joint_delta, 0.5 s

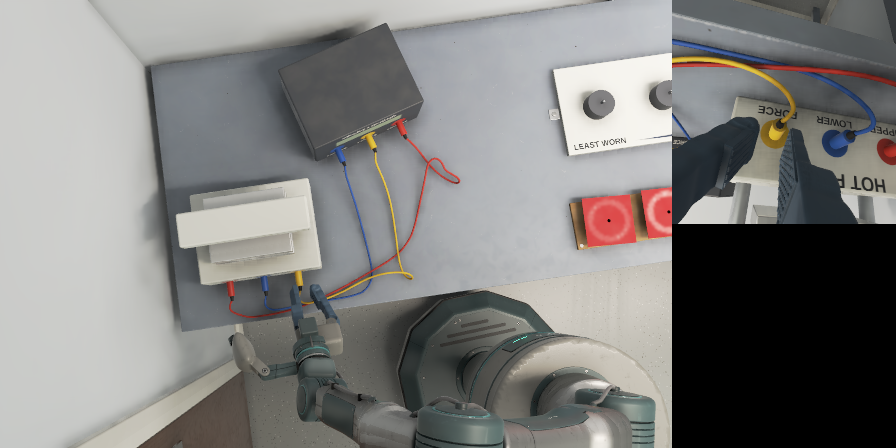R joints -73 42 116 89 -46 -19, 362 472 967, 77 5 -64, 4 99 13, 22. Torso joints 258. Base. Camera 336 393 2311, 11 -2 -99, -21 -98 -1

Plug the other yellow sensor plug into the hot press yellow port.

R572364628366610383514 B500500500
